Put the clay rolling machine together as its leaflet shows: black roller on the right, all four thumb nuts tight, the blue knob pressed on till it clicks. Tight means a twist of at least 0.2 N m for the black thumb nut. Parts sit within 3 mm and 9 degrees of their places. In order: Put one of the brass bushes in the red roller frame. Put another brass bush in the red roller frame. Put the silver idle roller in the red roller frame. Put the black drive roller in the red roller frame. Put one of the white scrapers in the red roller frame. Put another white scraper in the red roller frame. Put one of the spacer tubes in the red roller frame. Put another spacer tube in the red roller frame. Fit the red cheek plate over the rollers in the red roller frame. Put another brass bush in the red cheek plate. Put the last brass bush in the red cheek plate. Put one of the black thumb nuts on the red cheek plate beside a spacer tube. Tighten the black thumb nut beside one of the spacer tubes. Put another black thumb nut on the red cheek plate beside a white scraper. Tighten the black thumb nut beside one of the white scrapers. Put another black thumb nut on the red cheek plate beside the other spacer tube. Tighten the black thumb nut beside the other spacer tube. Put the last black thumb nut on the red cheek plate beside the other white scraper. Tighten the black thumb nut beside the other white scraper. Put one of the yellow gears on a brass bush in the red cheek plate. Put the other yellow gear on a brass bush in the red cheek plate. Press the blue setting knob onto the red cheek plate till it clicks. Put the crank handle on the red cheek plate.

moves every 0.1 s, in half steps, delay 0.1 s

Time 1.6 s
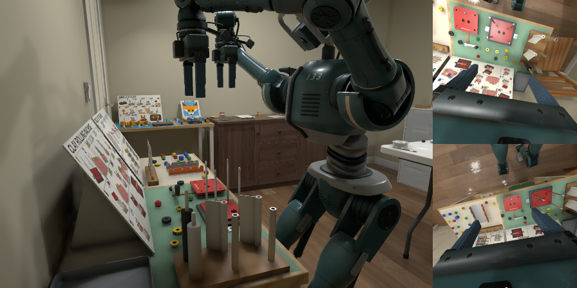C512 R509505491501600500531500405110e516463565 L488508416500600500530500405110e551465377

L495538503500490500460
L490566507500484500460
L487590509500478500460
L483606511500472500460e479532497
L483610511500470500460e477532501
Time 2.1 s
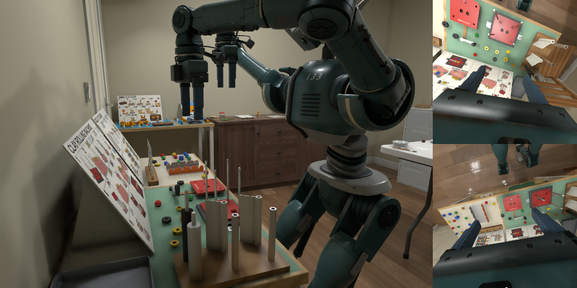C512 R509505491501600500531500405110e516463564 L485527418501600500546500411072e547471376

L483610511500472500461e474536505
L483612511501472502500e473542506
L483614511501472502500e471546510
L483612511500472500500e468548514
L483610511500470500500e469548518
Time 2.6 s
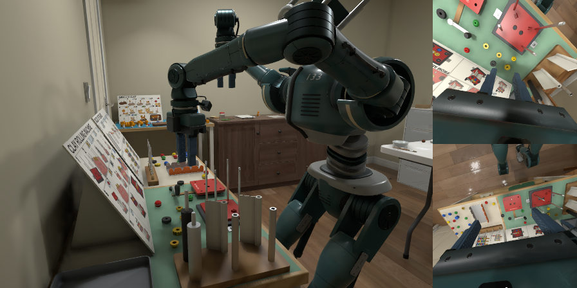C512 R509505491501600500531500405110e516463564 L480557421501600500567499426033e539483378

L483612511500470500500
L483608511501472502500
L485596510501476502500
L490572507500482500500
L493548504500488500500
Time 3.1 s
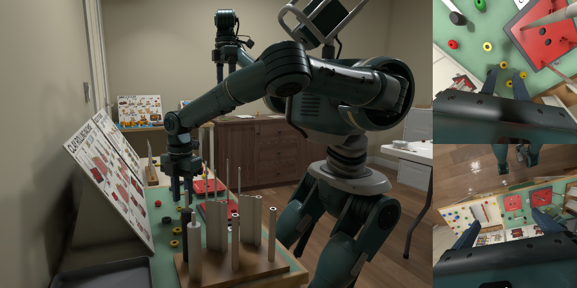C512 R509505491501600500531500405110e516463564 L476583423501600500583499444033e532497384

L497522502
hold
hold
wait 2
L499510498
L501522497
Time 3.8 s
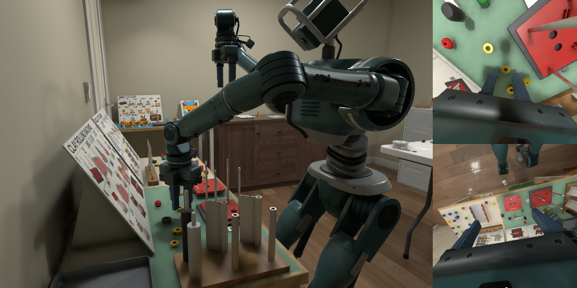C512 R509505491501600500531500405110e516463564 L476586423501600500584500446033e531499385

L502528499498498501500
L500524500
L501516502
hold
hold
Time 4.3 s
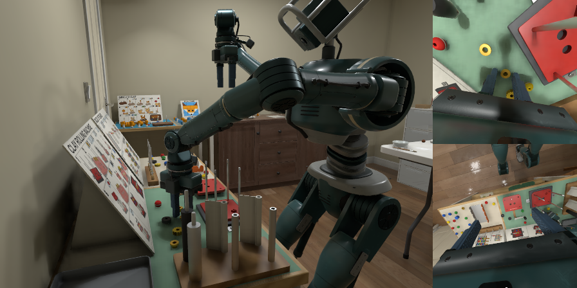C512 R509505491501600500531500405110e516463565 L476591423500600500585500447033e530502385

hold
L499500498500500500467
hold
hold
hold
hold
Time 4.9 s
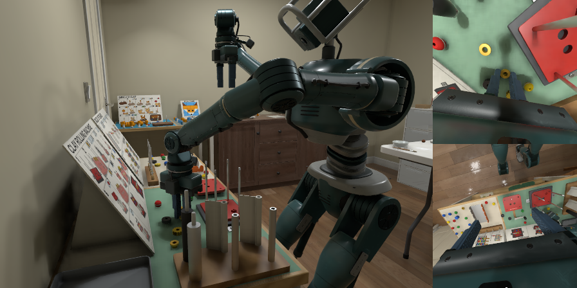C512 R509505491501600500531500405110e516463565 L476591423500600500585500447019e530502385

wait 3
L500482500
L504460502500496500500
L516432506500486500500e514448488
L531416511500472500500e520430487
L547418517500456500500e526426485
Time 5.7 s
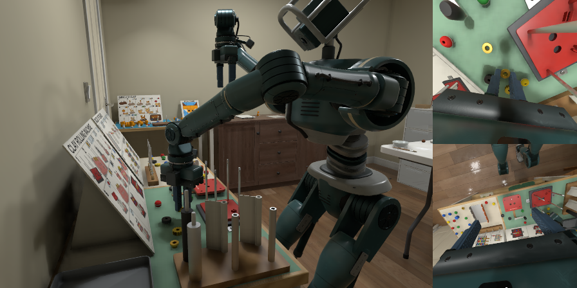C512 R509505491501600500531500405110e516463564 L478581424500600500588500453019e533492383

L561434524502442499500e527432487
L572462527502434499500
L575486527501428497500
L570510526499434498500
L559528521499444498500
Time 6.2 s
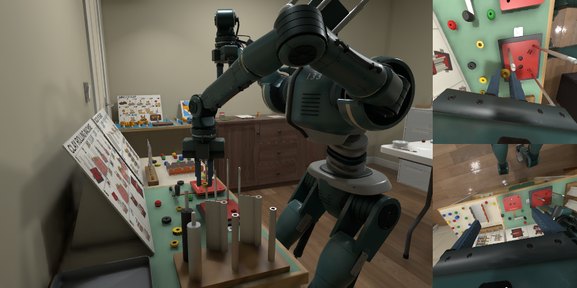C512 R509505491501600500531500405110e516463565 L496570430500600500600500508019e539478381

L538552514500464500500
L519566507502482499500e482540502
L507556503502494499500e485544495
L503536501
L500516500
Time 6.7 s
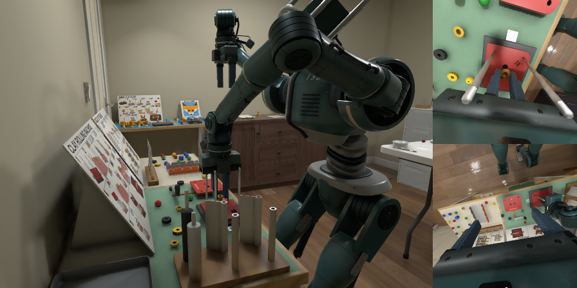C512 R509505491501600500531500405110e516463564 L503583433501600500595499530019e536484382

hold
hold
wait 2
L500502500
L500506500500498500500
L500510500
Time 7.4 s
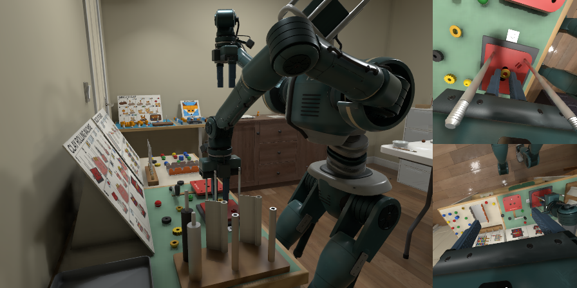C512 R509505491501600500531500405110e516463564 L503584433501600500595499530019e535485383

L500512500e497516495
L500514500e496524491
L499512498e497522492
L500506500e498516497
hold
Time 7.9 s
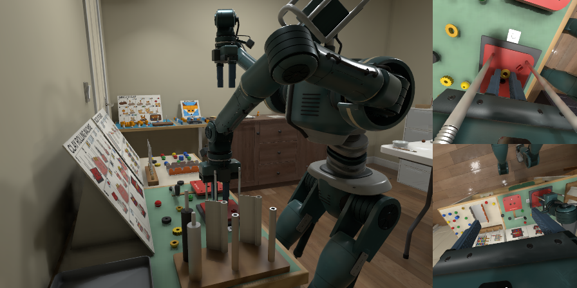C512 R509505491501600500531500405110e516463565 L503587433501600500595499531019e535489381

L500500500
hold
hold
L500504500
L500506500
hold
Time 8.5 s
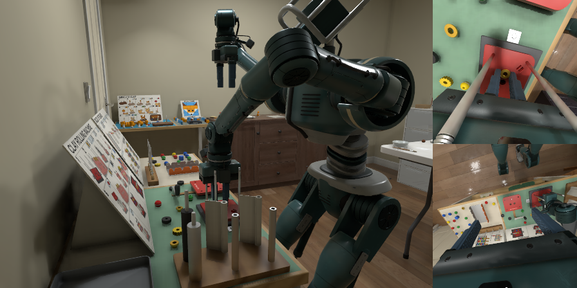C512 R509505491501600500531500405110e516463564 L502588433501600500595499531019e535490381

hold
hold
L500500500498500501510
L500500500498500501507
hold
hold
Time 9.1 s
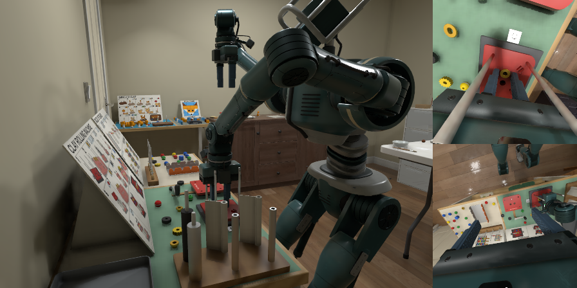C512 R509505491501600500531500405110e516463564 L502588433500600499595500531026e535490381

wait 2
R500500500500500500460 L500484500
R499502498500502500460 L500464500
R492510488500512500460 L500434500
R481524474500526500460 L499410496502498499500
R468542454500548500460 L500396488502496499500
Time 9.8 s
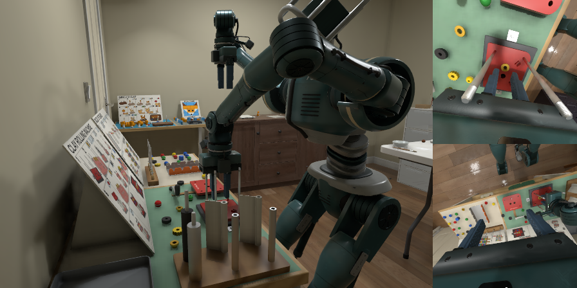C512 R507507489501600500522500402081e514463562 L502575433500600499595500531026e538483379

R455556439501564502460e477486443 L503396479500492500500
R450566430501572502461e477484432 L504400466500486500500
R448568429499576503500e475488425 L507408452499482498500
R448566429498576501500e475496421 L510432431499476498500
R447566427498576501500e477502417 L513454415500468500500
